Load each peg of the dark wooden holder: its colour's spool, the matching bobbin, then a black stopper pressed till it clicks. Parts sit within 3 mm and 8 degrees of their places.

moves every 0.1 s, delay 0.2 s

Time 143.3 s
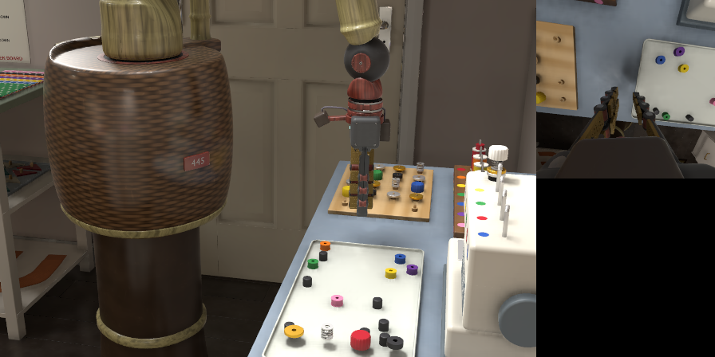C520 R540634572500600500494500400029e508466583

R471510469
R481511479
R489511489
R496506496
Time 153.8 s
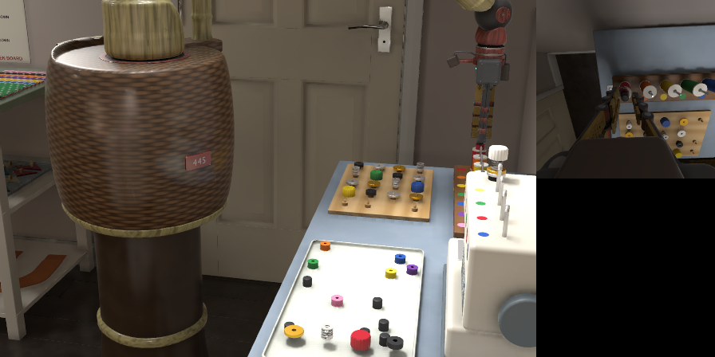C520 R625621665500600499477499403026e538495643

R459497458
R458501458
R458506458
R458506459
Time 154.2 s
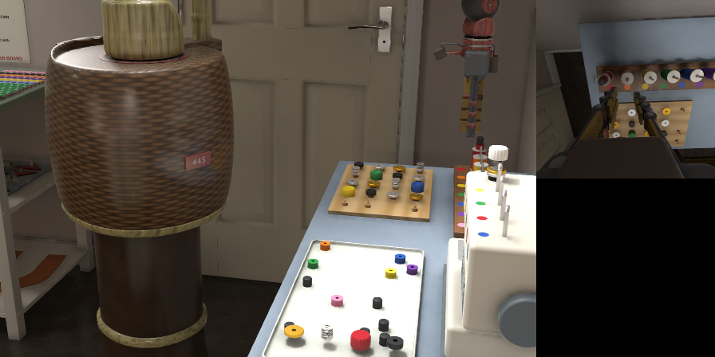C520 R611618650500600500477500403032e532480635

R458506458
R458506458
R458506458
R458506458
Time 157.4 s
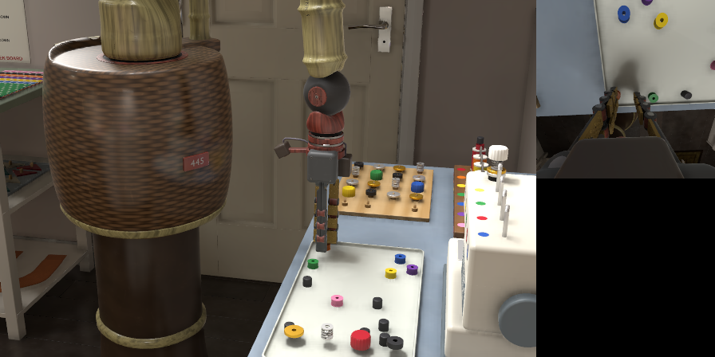C520 R525645563499600500476500403032e507473574

hold
R498500499
hold
R499501500
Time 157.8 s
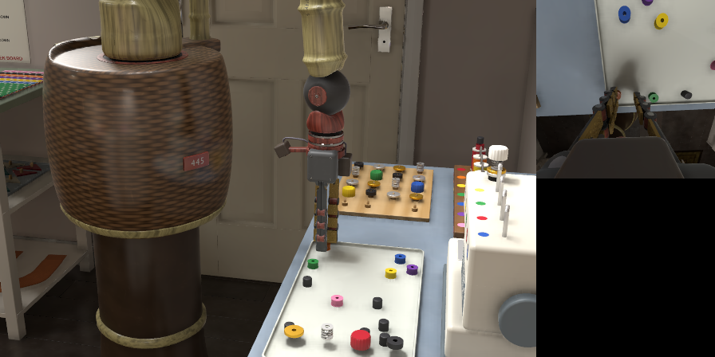C520 R525645563499600500476500403032e507473574

hold
R499500501
R499498500
hold
hold
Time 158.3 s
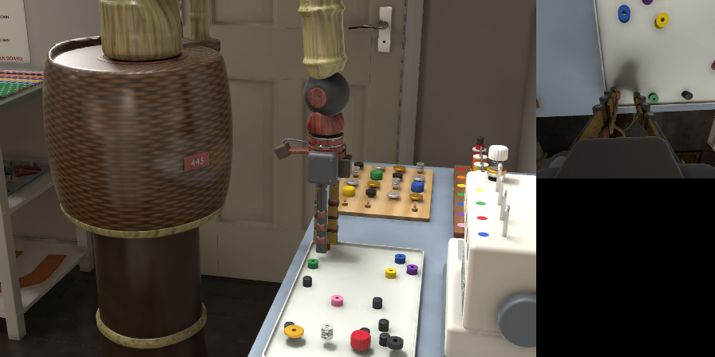C520 R525646563499600500476500403032e507474574

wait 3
R499499500
R499500499
R499500497
R498500495
R498500493
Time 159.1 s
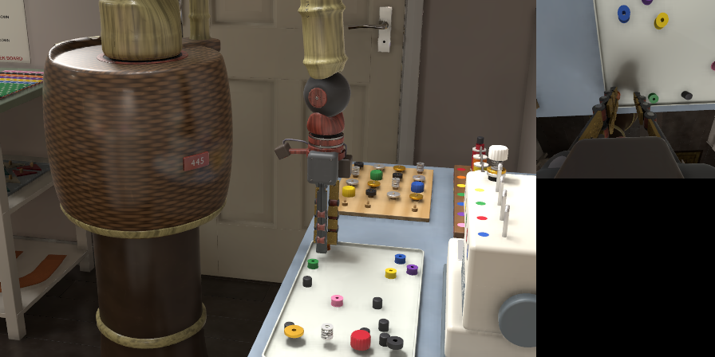C520 R525646563499600500476500403032e507474574

R498500492
R499500492
R499499493
R499498495
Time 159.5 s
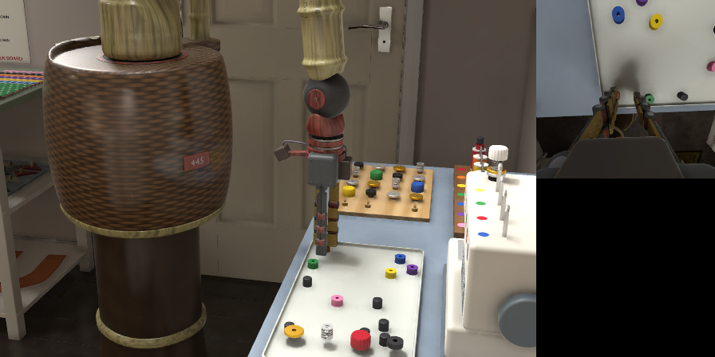C520 R525646560499600500476500403032e506474572

R498496498
hold
hold
hold
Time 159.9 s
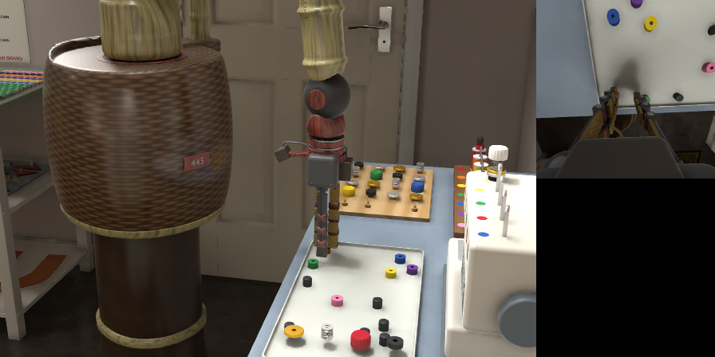C520 R524645559499600500476500403032e505474571

R500498500
hold
hold
R499493504
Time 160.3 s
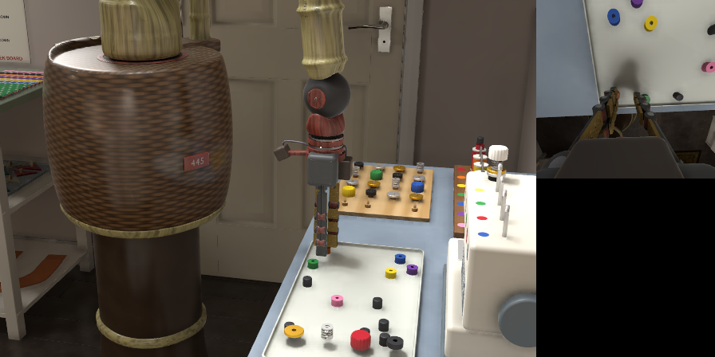C520 R525645559499600500476500403032e505474571

R500488509
R502485513
R502488514
R501495510
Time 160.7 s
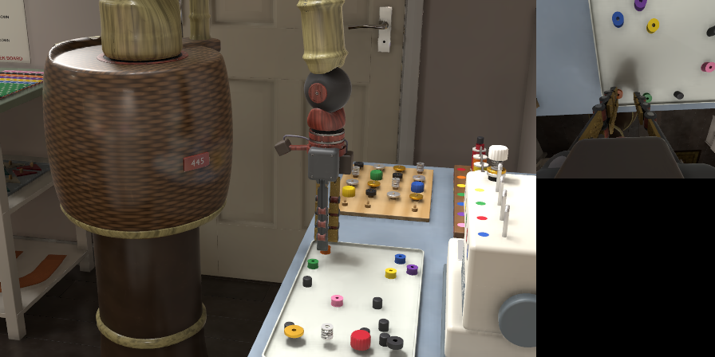C520 R525642562499600500476500403032e505470574

R499502504
R498504501
hold
hold
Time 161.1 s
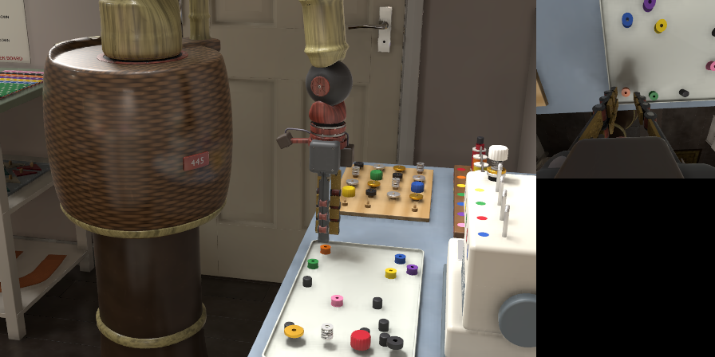C520 R526642564499600500476500403032e506470576

R499498500
R499499500
R499506499
R499512499
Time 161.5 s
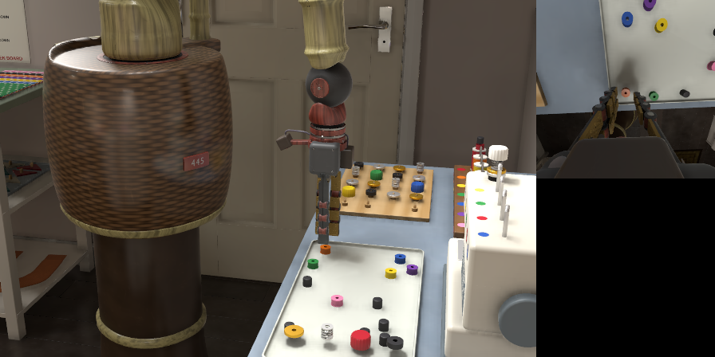C520 R526642564499600500476500403032e506470576

R499514500
R499511500500500500487
R499506500
hold
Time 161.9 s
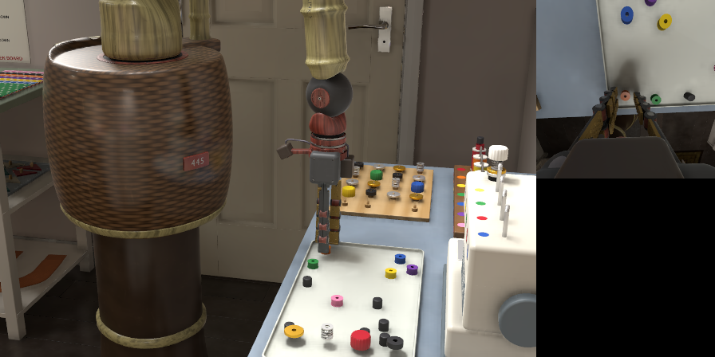C520 R526647564499600500476500403032e508475575

R498499501
hold
R498499500500500500489
R499499500
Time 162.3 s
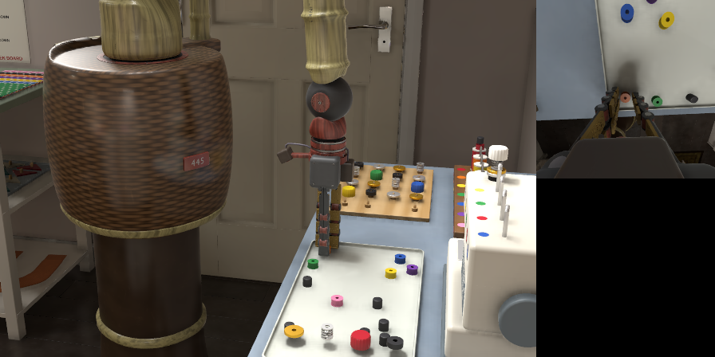C520 R526648564499600500476500403019e508476575

hold
R499499500500500500496
hold
hold
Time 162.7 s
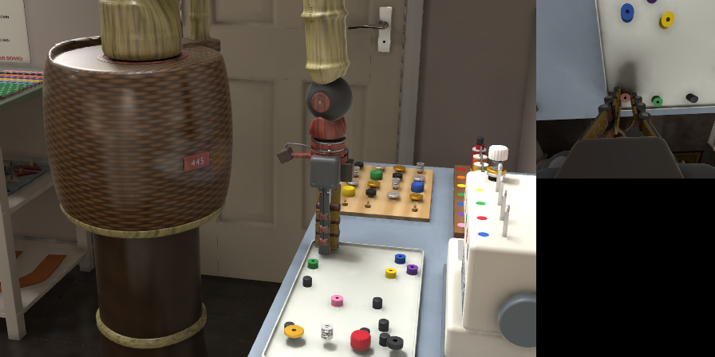C520 R526648564499600500476500403018e508476574

R499488501
R502477503
R511467511
R521466521
R531472530
R538482535
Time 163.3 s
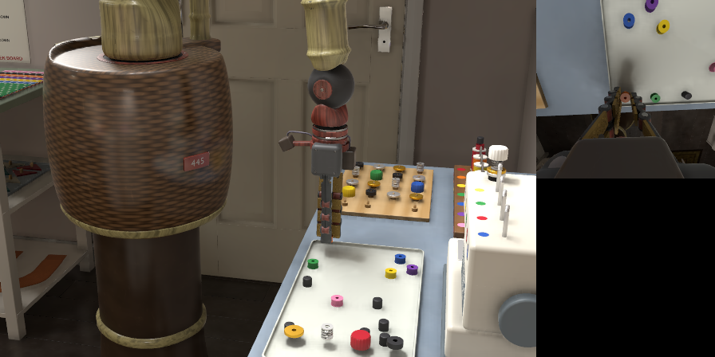C520 R529639567499600500476499403018e507467581

R540490537
R541491538
R539491538501500499500
R540490538
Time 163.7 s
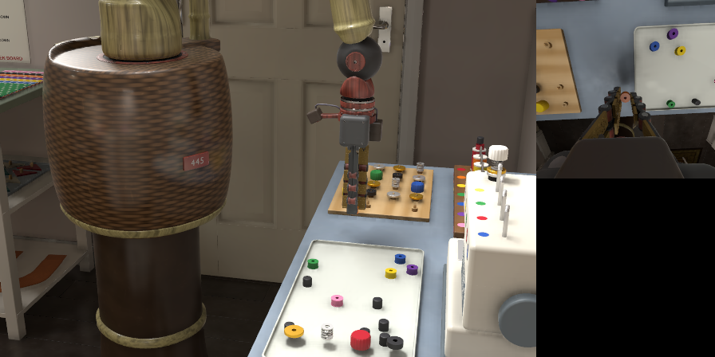C520 R544632581498600499476498403018e512464594

R539491538
R540492539
R541491538
R540491538
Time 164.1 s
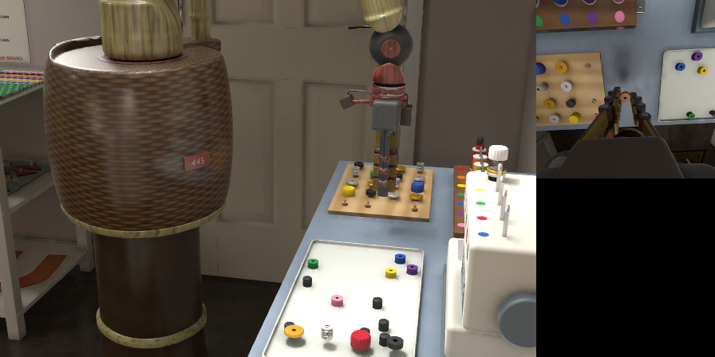C520 R560629596499600499476499403018e517465605

R540491538
R539491538
R539490538
R539490537
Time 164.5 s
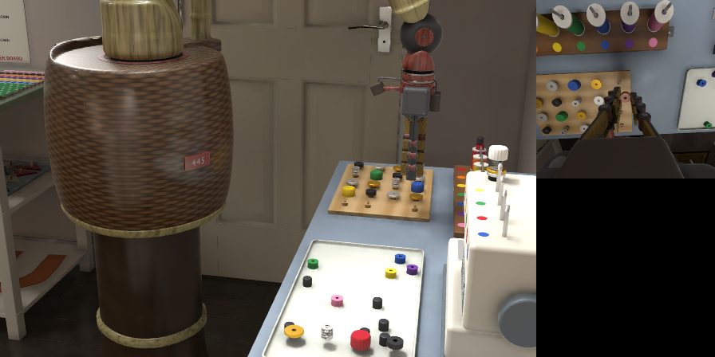C520 R577626612499600499476499403018e523469615

R539490537
R539491537
R539491538
R539491538
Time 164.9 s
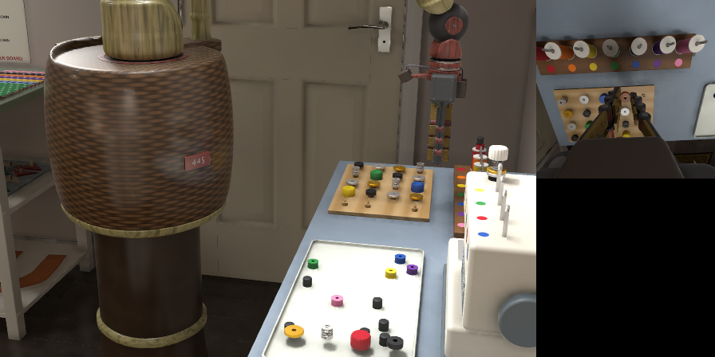C520 R594623627499600499476499403018e528474624

R539491537
R538492535
R532494531
R526497526
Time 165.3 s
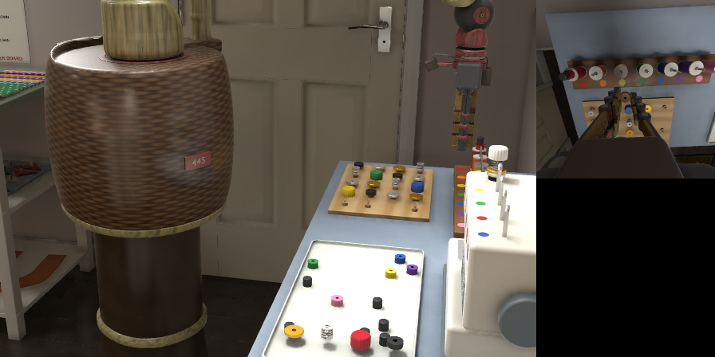C520 R611620642499600499476499403018e534483632

R517502517
R508505509
R501504503
hold
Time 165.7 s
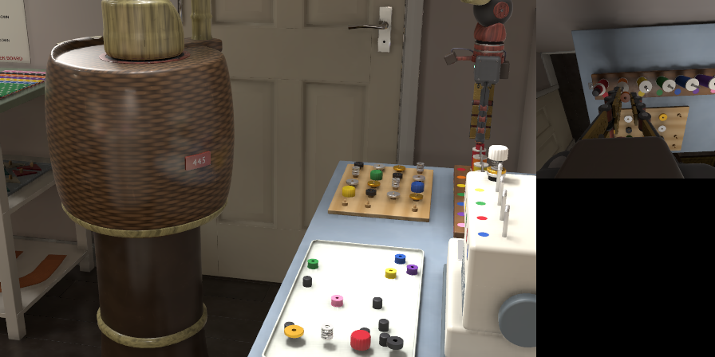C520 R621621651499600499476499403018e537490636

hold
hold
hold
R499500499
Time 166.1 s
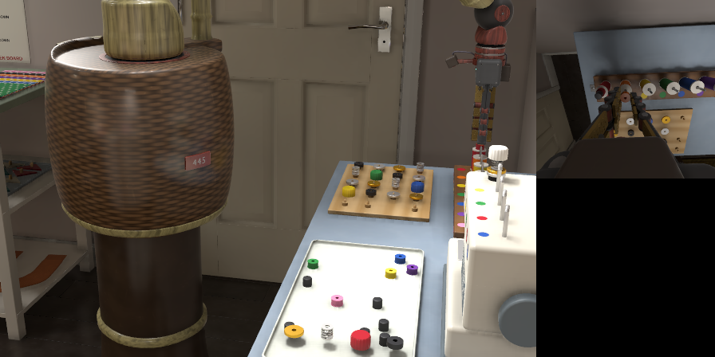C520 R621622652499600499476499403018e537490636

R499501499
R499502499
R499503500
R498504500
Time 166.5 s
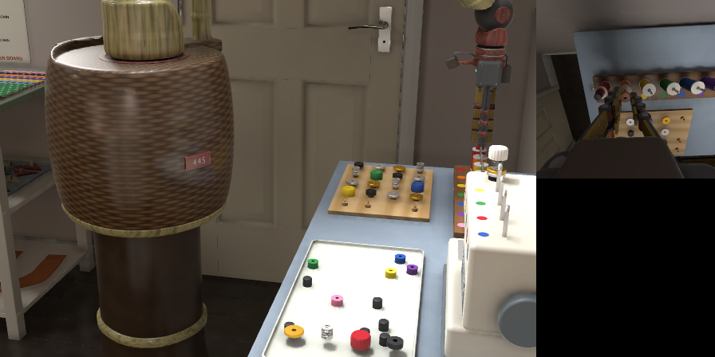C520 R622623652499600499476499403018e537491636

R498504500
R499503500
R498503500
R498503500
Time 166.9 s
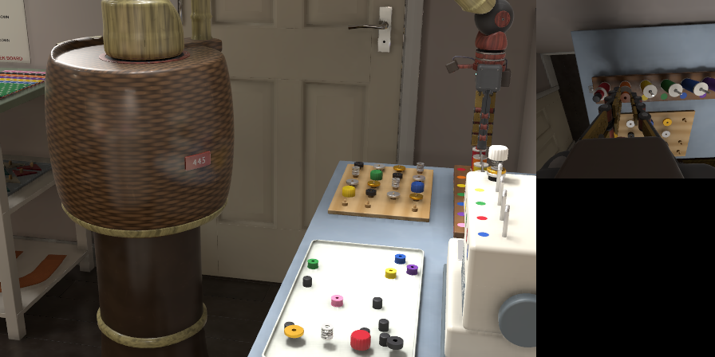C520 R622625652499600499476499403018e538493636

R498503500
R498504500
R499504500
R499504500
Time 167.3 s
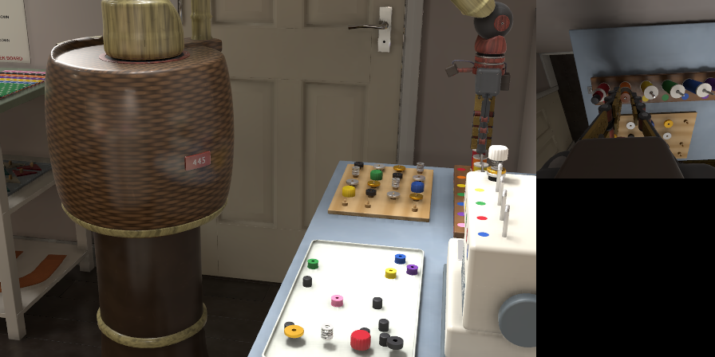C520 R622627652499600499476499403018e538495636

R499503500500500500511
hold
hold
hold
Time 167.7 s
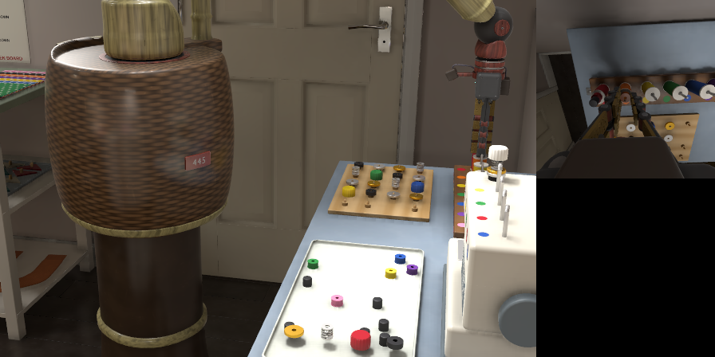C520 R622629652499600499476499403018e539496636

hold
hold
hold
hold
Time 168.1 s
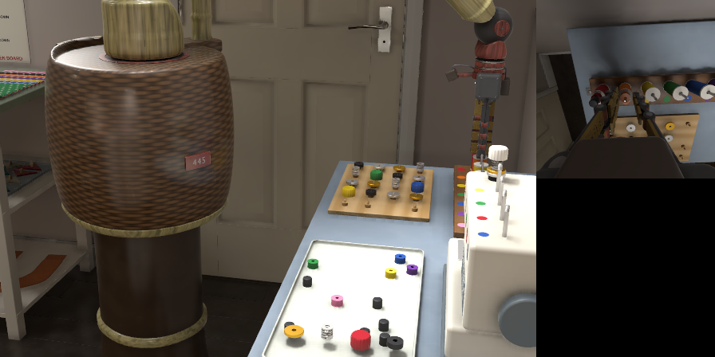C520 R622629652499600499476499403029e539497636

hold
R498486500500500500503
R497474499
R494461493
R486462483
R478475469
